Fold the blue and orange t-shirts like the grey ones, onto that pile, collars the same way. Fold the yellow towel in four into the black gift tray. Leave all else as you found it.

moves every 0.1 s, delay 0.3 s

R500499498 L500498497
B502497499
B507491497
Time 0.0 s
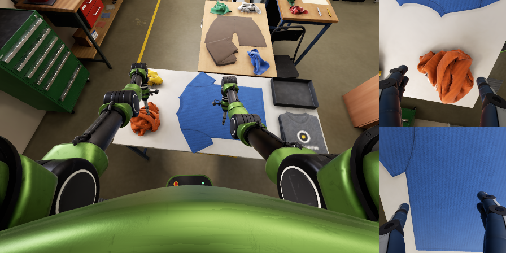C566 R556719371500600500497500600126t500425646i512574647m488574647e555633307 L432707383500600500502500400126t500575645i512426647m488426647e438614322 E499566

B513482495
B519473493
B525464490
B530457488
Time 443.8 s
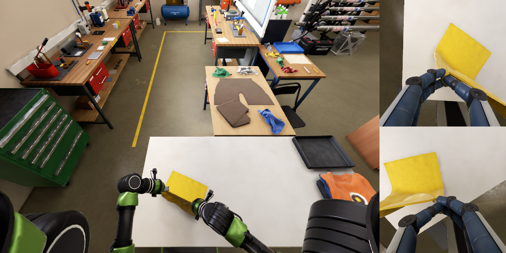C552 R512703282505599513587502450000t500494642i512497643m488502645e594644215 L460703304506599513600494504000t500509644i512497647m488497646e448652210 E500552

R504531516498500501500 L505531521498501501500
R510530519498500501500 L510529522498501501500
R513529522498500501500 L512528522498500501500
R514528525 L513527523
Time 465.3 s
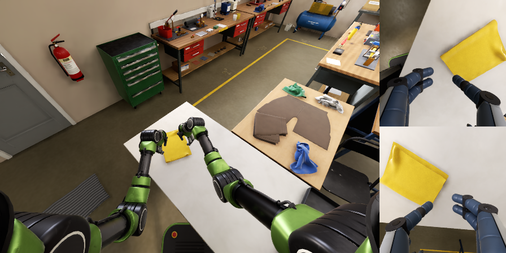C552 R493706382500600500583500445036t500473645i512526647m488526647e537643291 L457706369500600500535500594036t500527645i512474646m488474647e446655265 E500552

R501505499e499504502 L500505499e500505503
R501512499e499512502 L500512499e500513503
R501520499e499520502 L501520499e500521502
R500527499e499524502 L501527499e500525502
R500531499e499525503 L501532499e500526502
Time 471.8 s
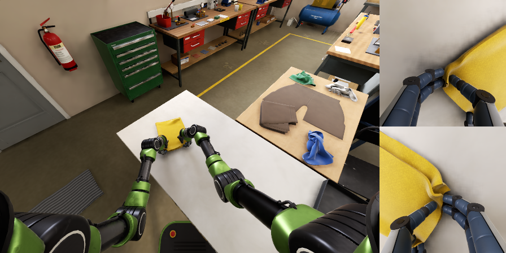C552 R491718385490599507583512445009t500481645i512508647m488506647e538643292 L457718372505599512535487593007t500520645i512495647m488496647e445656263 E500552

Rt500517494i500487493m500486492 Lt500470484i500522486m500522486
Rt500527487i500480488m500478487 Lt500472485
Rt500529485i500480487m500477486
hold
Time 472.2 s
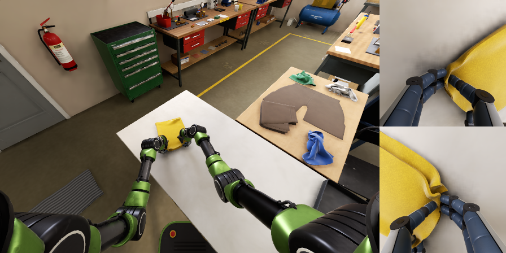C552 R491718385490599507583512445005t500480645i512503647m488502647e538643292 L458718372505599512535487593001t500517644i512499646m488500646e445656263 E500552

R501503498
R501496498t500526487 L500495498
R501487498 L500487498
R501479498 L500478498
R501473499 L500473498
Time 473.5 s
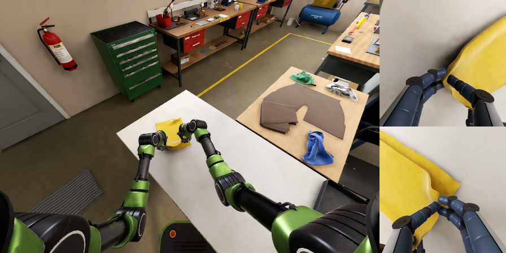C552 R491705384490599506583512445000t500486643i512500645m488496644e539644289 L458705371504599511535488593000t500516643i512499645m488501645e445656262 E500552

hold
R500506501500505500500 L500506499
R501513503499510499500 L500514499
R501519504499513498500 L500520499
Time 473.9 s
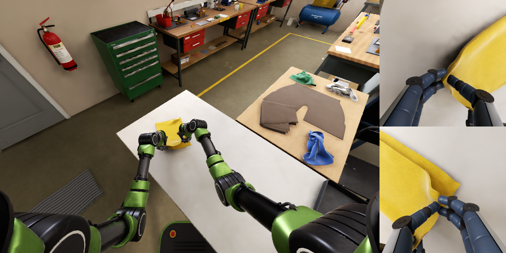C552 R491705383490599506583512445000t500486643i512500645m488496644e539645289 L458705371505599511535488593000t500516643i512499645m488501645e445656262 E500552

R501520505499515498500 L500522500
R501520505499515498500 L500522500
R501519505499514498500 L500521500501500501500
R502513503499510499500 L500515499
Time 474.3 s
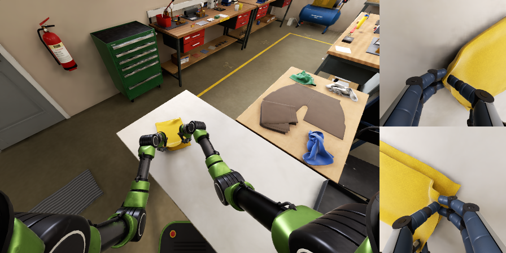C552 R491710385493600506575510435000t500486643i512500645m488496644e538644289 L458711371505599511535488593000t500516643i512499645m488501645e445656262 E500552

R501507501
hold
hold
hold
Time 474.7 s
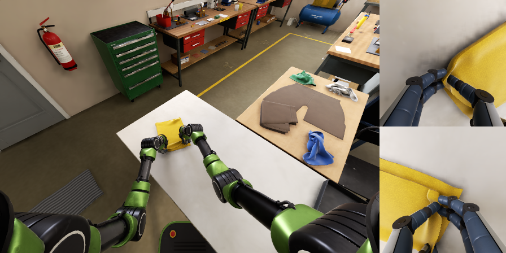C552 R491715386495600505567508426000t500486643i512500645m488496644e537642291 L458716371504599512535488593000t500516643i512499645m488501645e446656262 E500552

Rt500523488i500481489m500482489
Rt500516493i500491494m500493494
Rt500501500i500510500m500513501
Rt500490503i500522502m500526503
Rt500487503i500523502m500525502
Rt500486503i500518501m500520501
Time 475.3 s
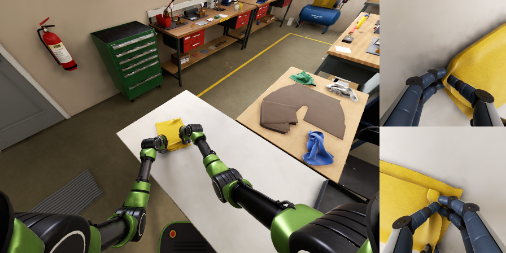C552 R491716386495600505566508426000t500487643i512501645m488497644e537642291 L457716371504599512535488593000t500516643i512499645m488501645e446656262 E500552

Rt500490501i500508500m500509500
Rt500493501i500502500m500503500
Ri500499500
Rt500505499i500497500m500497500
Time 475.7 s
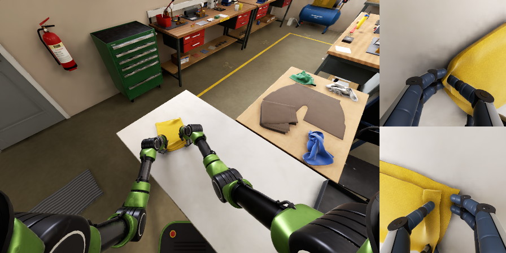C552 R491716387495600506566508425032t500475646i512524646m488523646e537642291 L457716371504599512535488593000t500516643i512499645m488501645e446656262 E500552

Rt500514496i500492498m500492498
Rt500521493i500487496m500487496
Rm500488497
Rt500506499i500495499m500494499
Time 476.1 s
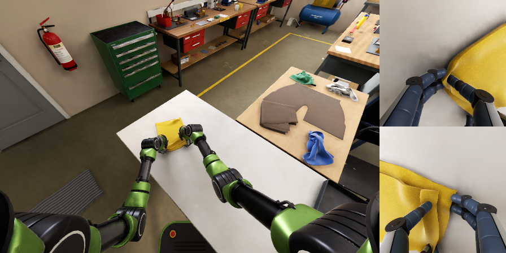C552 R491716386495600506566508425033t500473645i512523646m488523646e537642291 L457716371504599512535488593000t500516643i512499645m488501645e446656262 E500552

Rt500499502i500500501m500499501
Rt500496504i500502503m500502502
Rt500496503i500502502
Rt500497502m500502501
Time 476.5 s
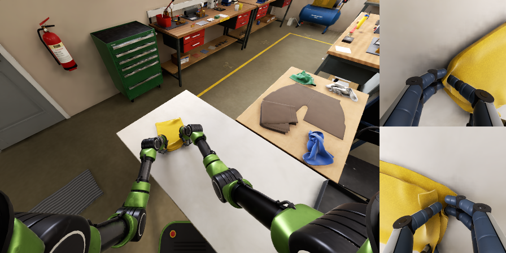C552 R491716386495600505566508425006t500489641i512513643m488512644e536642291 L457716371504599512535488593000t500516643i512499645m488501645e446656262 E500552

Rm500501501
Rt500498501i500501501
hold
hold
R501501499
R501503498
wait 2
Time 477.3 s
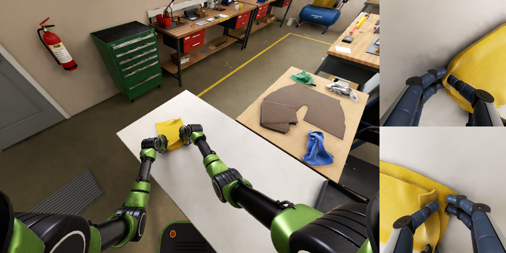C552 R491716386495600506566508425013t500484645i512516646m488515646e537642291 L457716371504599512535488593000t500516643i512499645m488501645e446656262 E500552

hold
hold
hold
R501500498
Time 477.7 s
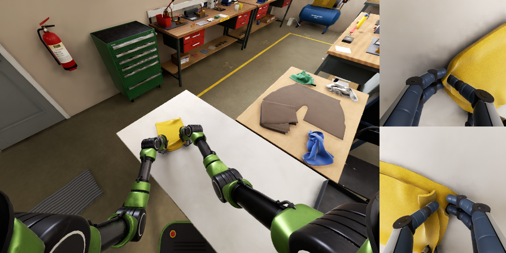C552 R491717386495600506566508425013t500484645i512515646m488515646e537642291 L457716371504599512535488593000t500516643i512499645m488501645e446656262 E500552

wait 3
Rt500499500m500501500
R500501499
R500503499
hold
hold
R500503499t500499501
hold
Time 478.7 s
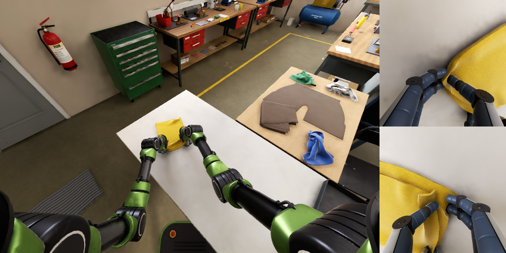C552 R491717386495600506566508425014t500484644i512515646m488516646e537642291 L457716371504599512535488593000t500516643i512499645m488501645e446656262 E500552

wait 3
R501500498499501499500t500498501i500502501
R502496497t500493501i500507501m500505501
R502491496t500489501i500511501m500510501
R503486495t500488500i500512500m500511500
R503480494t500490500i500509500m500508500
